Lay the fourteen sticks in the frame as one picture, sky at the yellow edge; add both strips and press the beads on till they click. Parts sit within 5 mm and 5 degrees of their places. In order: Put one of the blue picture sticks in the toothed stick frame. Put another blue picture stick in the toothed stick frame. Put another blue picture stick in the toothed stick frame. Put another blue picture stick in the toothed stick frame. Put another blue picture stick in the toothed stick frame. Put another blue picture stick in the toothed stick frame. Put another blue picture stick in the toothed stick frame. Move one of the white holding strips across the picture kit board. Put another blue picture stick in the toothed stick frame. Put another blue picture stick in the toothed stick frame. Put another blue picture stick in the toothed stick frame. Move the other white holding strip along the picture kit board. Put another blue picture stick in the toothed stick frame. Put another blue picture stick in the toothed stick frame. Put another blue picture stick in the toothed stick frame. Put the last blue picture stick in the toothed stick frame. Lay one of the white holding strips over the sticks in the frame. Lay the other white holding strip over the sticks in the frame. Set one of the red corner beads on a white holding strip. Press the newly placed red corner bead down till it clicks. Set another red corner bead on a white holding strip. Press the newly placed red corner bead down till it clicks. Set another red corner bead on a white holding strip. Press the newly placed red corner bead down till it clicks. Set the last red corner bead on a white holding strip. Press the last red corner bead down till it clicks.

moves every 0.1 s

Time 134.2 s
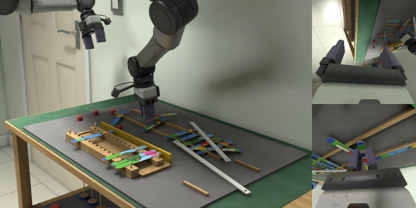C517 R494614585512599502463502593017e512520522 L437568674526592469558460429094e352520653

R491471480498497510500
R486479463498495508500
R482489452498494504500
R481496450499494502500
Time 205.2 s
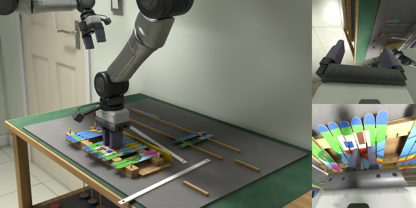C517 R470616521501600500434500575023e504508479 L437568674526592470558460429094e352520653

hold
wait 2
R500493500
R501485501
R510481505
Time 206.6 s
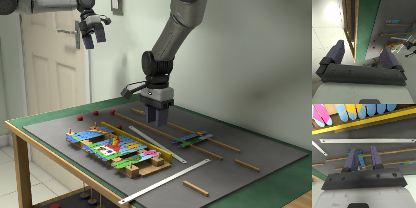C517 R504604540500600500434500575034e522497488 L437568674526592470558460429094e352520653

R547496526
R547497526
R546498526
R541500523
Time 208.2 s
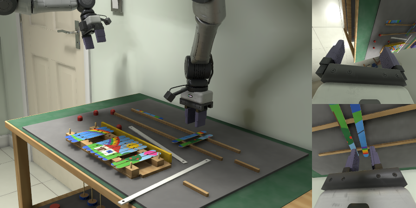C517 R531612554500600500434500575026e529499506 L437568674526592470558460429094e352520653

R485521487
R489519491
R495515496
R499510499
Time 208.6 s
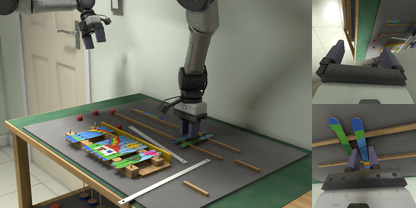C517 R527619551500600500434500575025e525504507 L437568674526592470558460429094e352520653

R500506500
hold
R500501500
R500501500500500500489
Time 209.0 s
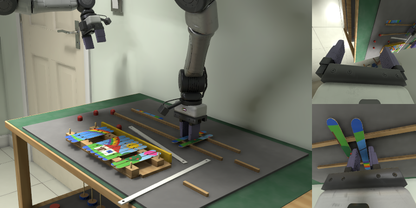C517 R527620551500600500434500575025e525505508 L437568674526592470558460429094e352520653

hold
hold
hold
hold
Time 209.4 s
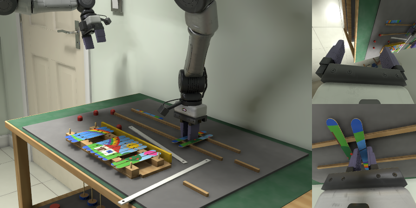C517 R527621551500600500434500575019e525505508 L437568674526592470558460429094e352520653

hold
hold
hold
R500492500
R500483500e508487493
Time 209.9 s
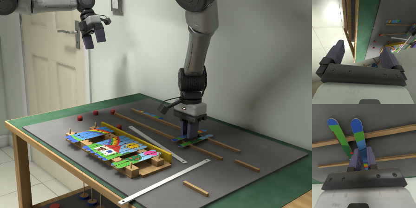C517 R527618551500600500434500575017e525504507 L437568674526592470558460429094e352520653

R500473499
R495467499
R477470495
R459478492
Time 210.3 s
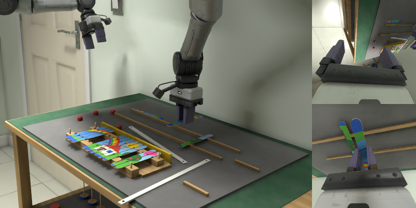C517 R524607550501600500434500575017e528496499 L438568674526592469558460429094e352520653

R448489490
R445497489
R445500488
R445500488
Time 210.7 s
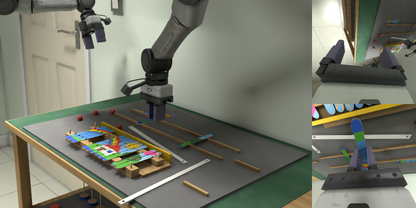C517 R498604545501600500434500575017e522500492 L437568674526592469558460429094e352520653

R445500488
R445501488
R446501489
R447501489
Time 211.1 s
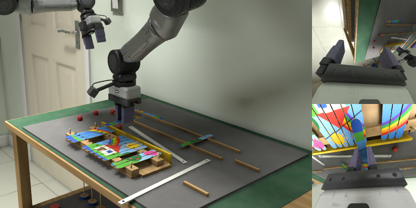C517 R474604540501600500434500575017e513507487 L437568674526592469558460429094e352520653

R450503490
R456506491
R469511493
R482515496
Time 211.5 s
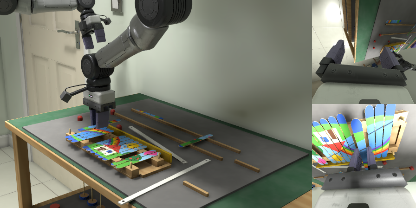C517 R458608536501600500434500575017e504514487 L437568674526592470558460429094e352520653

R492515498
R498513500
R501510500
R501507500
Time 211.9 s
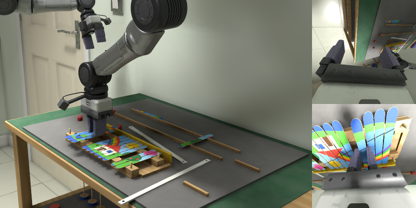C517 R457613536501600500434500575017e501517489 L437568674526592470558460429094e352520653

R500504499
hold
hold
R500502500
R500504500
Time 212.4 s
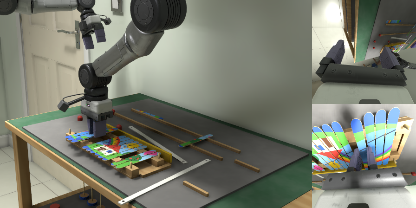C517 R457614536501600500434500575017e501517489 L437568674526592470558460429094e352520653

R500505500
R500505500
hold
R500502500
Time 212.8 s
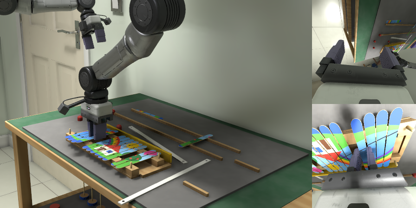C517 R457616536500600500434500575017e500518490 L437568674526592470558460429094e352520653

hold
hold
hold
R500500500500500500506
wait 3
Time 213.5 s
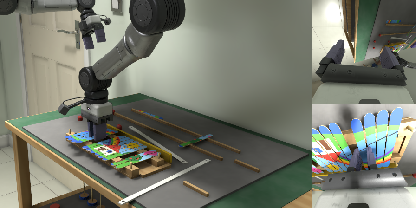C517 R457616536500600500434500575017e500518490 L437568674526592470558460429094e352520653

hold
hold
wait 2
R499493500
R501486501
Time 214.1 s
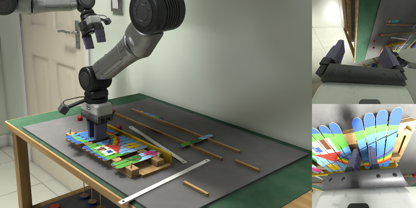C517 R456615536500600500434500575023e500518489 L437568674526592470558460429094e352520653

R511481502
R522480503500500500511
R537484506
R546490508
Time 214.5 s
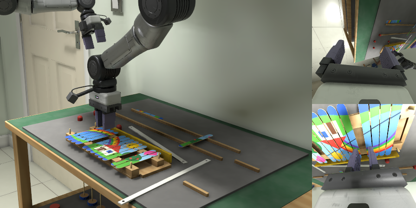C517 R465607537500600500434500575023e507512487 L437568674526592469558460429094e352520653

R552494509500499500500
R552496508
R553497508
R553497508e523481509
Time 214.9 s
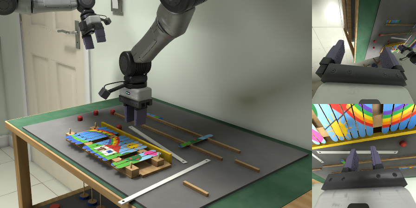C517 R488605541500600500434500575034e517503488 L437568674526592470558460429094e352520653

R552497508500499500500
R552497509
R552497509
R553496509
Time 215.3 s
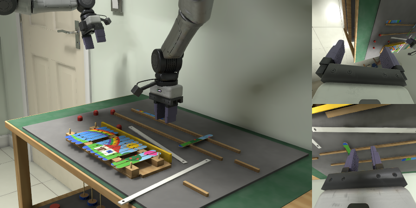C517 R511604545500600500433500574034e526496493 L437568674526592470558460429094e352520653

R552497508
R550498508500499500500
R545501508
R537504506
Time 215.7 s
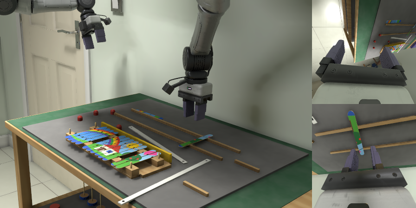C517 R532603548500600500432500574034e532491499 L437568674526592470558460429094e352520653

R522509503
R510512501
R502511500
R500508500
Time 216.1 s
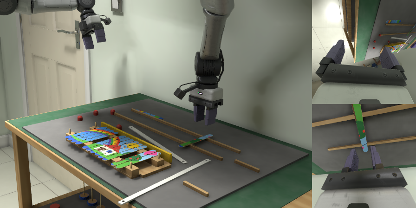C517 R538607549500600500432500574034e532493504 L437568674526592470558460429094e352520653

R500504500
hold
hold
R495506495500500500491
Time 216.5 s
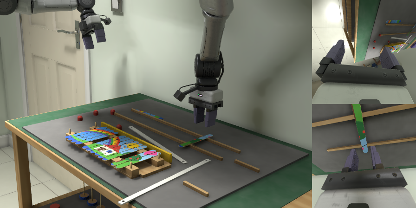C517 R539608549500600500432500574034e532494504 L437568674526592470558460429094e352520653

R490512491
R485518487
R486521487
R490519491
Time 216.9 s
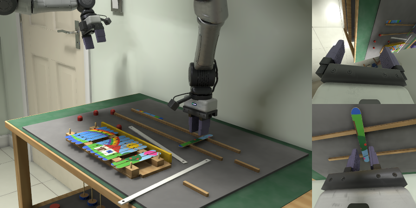C517 R533615544500600500432500574025e528498503 L437568674526592470558460429094e352520653

R495515495
R499510499
R499506500
R500503500
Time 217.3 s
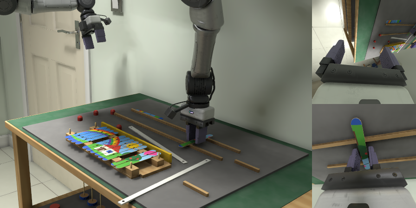C517 R532620543500600500432500574025e526502505 L437568674526592470558460429094e352520653

hold
hold
R500500500500500500489
hold
hold
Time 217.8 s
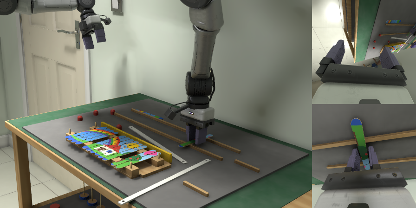C517 R532620543500600500432500574022e526502505 L437568674526592470558460429094e352520653

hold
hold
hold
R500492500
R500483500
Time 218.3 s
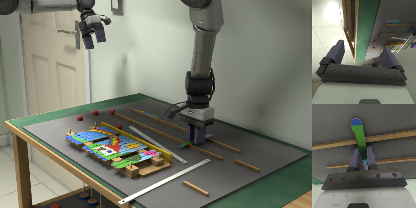C517 R532619543500600500432500574017e527501504 L437568674526592470558460429094e352520653

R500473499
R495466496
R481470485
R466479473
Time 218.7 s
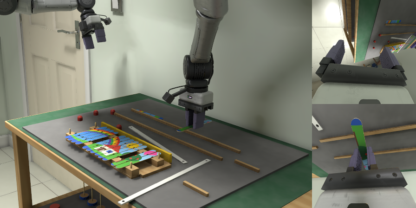C517 R529607540500600500432500574018e529493494 L438568674526592469558460429094e352520653

R457490467500501500500
R455497466
R455500466
R455500466500501501500
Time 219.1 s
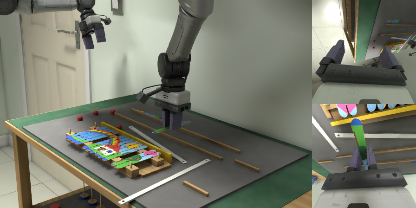C517 R510604526501600500433500574017e521491480 L437568674526592469558460429094e352520653

R455500466
R456501466
R459504468500501500500
R464506472
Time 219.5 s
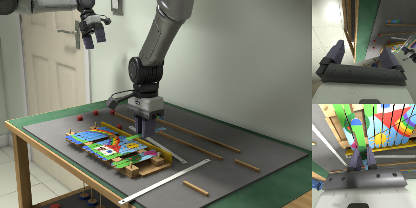C517 R491604512500600500434500575017e511491469 L437568674526592469558460429094e352520653

R474510481
R484515488
R493516495
R498513498
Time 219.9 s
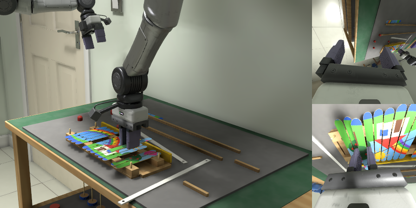C517 R483610506500600500434500575017e507495468 L437568674526592470558460429094e352520653

R500510500
R501508500
hold
hold
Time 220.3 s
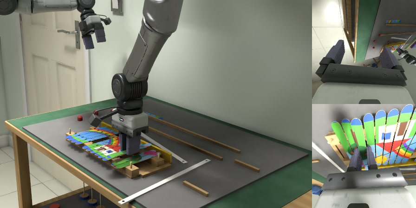C517 R483613506500600500434500575017e506497469 L437568674526592470558460429094e352520653

R500500500
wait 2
R500502500
R500504500
R500505501
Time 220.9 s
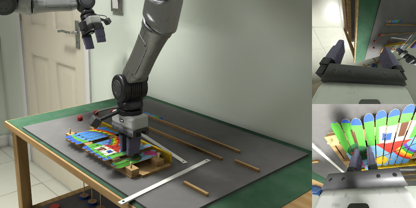C517 R483614505500600500434500575017e506498470 L437568674526592470558460429094e352520653

R500504500
R500503499
R500502499
hold
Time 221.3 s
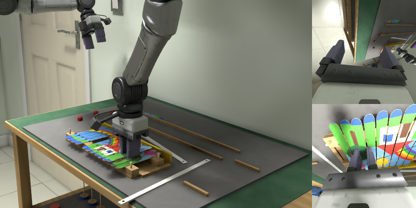C517 R483616505500600500434500575017e506499470 L437568674526592469558460429094e352520653

R500501501
hold
hold
R500500500500500500506
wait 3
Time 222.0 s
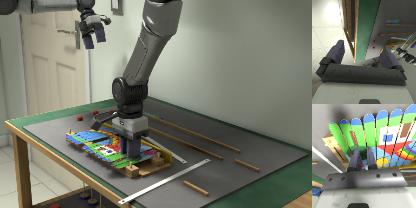C517 R483616506500600500434500575021e506499470 L437568674526592470558460429094e352520653

hold
hold
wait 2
R499493500
R500485502500501500500
